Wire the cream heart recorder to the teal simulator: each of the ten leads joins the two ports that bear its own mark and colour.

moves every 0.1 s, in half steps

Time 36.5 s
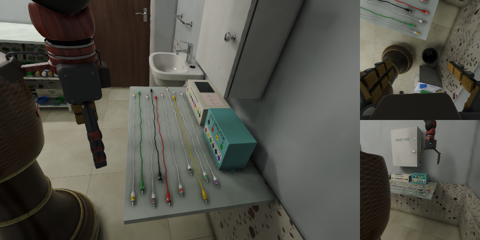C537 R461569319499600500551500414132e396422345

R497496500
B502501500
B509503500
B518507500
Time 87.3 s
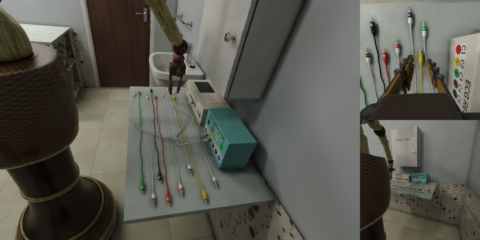C537 R505632505497599513598500520034e447487453

R503542487
R498540491
R499532496
R497522497
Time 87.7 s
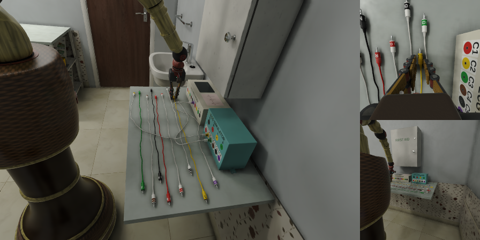C537 R505641504497599514598500520019e449494453

R497514497
R499506498
hold
hold
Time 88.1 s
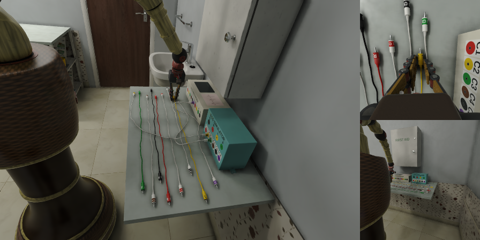C537 R505643504497599513598500520019e449496453

R500502497500500500481
hold
hold
R497500497
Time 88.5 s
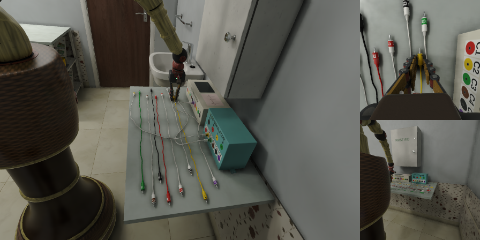C537 R505643504497599513598500519019e449496454

hold
hold
hold
hold
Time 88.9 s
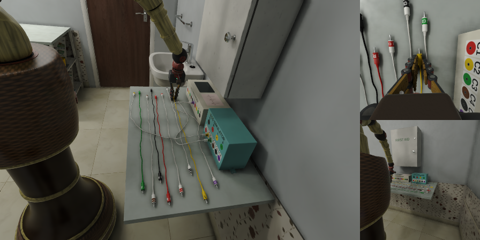C537 R505643504497599513598500519012e449496454

hold
hold
hold
hold
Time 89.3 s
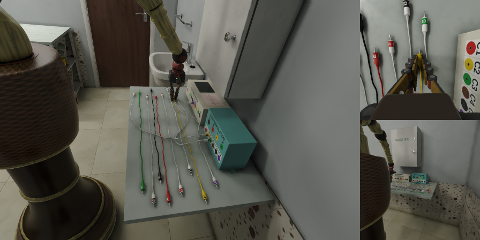C537 R505643504497599513598500519011e449496453

hold
hold
R500474490502502499500
R504446479502508499500
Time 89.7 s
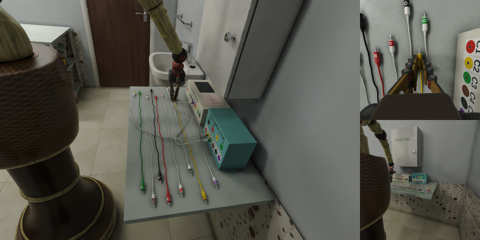C537 R505642504497599513598500519011e449495453

R514420457502532499500
R518418434500560503500
R527434416500582503500
R529454409500592503500
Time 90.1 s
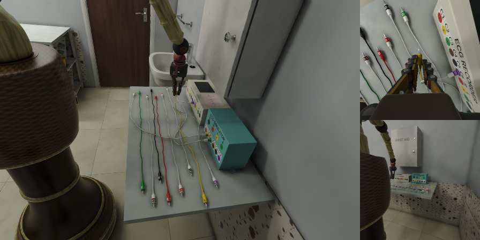C537 R509627490504599514597500476011e448479446

R531474408498598501500
R532484409498598501500
R530494411498596501500
R530500411498594501500
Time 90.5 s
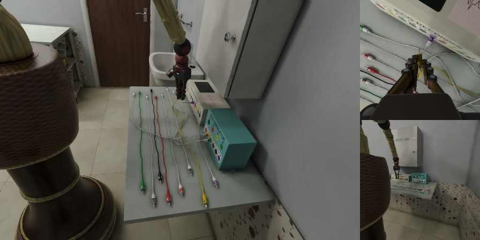C537 R515624475510599510567500426011e450473438

R526504422498584501500
R525508436498568501500
R526518459500546500500
R528526477499528498500
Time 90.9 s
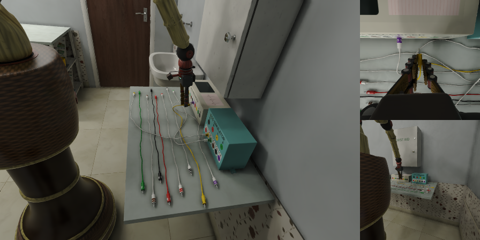C537 R521628461513599504522501403011e453474433

R526528491499514498500
R523524499499506498500
R511514501
hold
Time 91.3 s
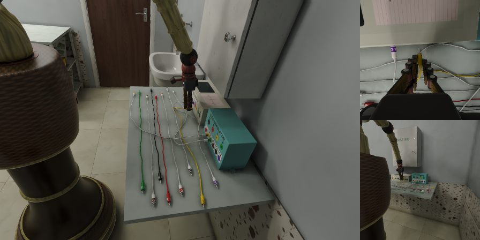C537 R525633461513599502518499402011e456481433

hold
hold
hold
hold
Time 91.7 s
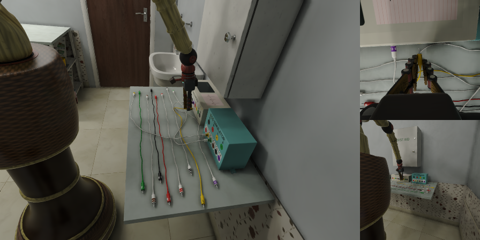C537 R525632461514599502518500402011e456481433

R502498499
R506496501
R508496501
R510496502
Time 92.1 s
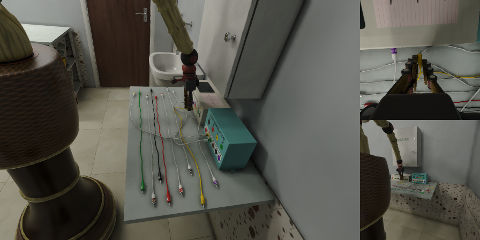C537 R526632462513599502518500402011e456481433

R508496501
R508494501502502499500
R508494501
R508494501
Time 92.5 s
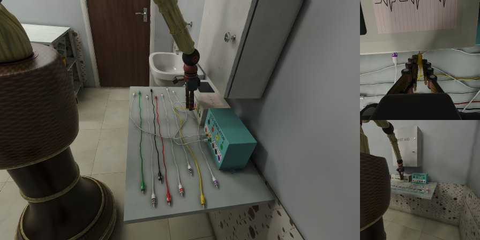C537 R528632462514599502517500401011e457482433

R510496502
R513494503
R514494504500498497500
R514492504
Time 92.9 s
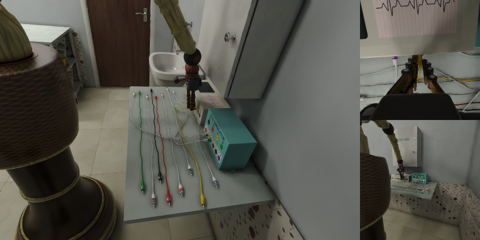C537 R530632462513599502517500402011e458483433

R514490504502500496500
R517488505503500495500
R519486505
R522484508
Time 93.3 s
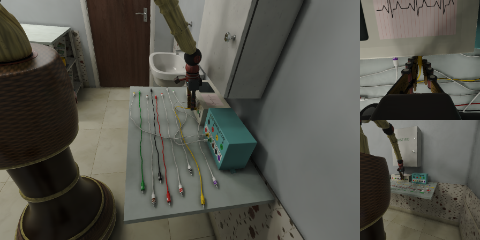C537 R530632462514599502518500402011e458484433

R522486508502500493500
hold
hold
hold
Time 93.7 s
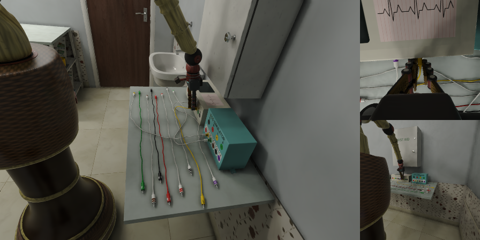C537 R531632463514599502517500401011e458484433

hold
R503492500500500497500
R495498497500500500500
R492498496
hold
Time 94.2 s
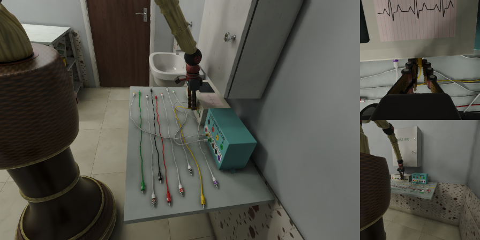C537 R531632463515599502517500402011e458483433

R492498496498500501500
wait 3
R496496498500500500500
hold
hold
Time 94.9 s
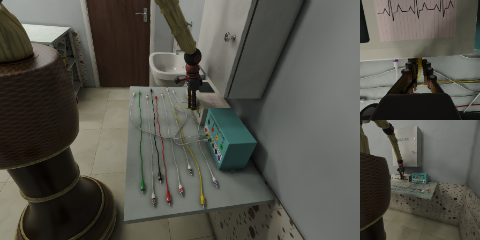C537 R531632463515599502517499402011e458483433

hold
R496496498500500500510
R496496498500500500508
hold
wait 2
